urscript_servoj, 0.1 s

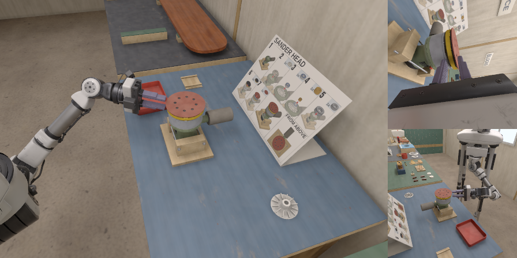R joints -68 51 67 116 65 58 -46, 716 -91 981, 25 -96 -11, 2 -11 99, 26. Torso joints 559. Base. Camera 184 -419 1512, 64 26 -73, 40 -92 3
servoj([-1.1923, 0.8952, 1.1761, 2.0329, 1.1417, 1.0112, -0.8003])
rq_move(195)
set_torso([0.559])
set_base([0.000, 0.000, 0.0000])

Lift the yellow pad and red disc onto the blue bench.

servoj([-1.1735, 0.8926, 1.1805, 2.0304, 1.1521, 0.9904, -0.8019])
set_base([0.000, 0.000, 0.0001])
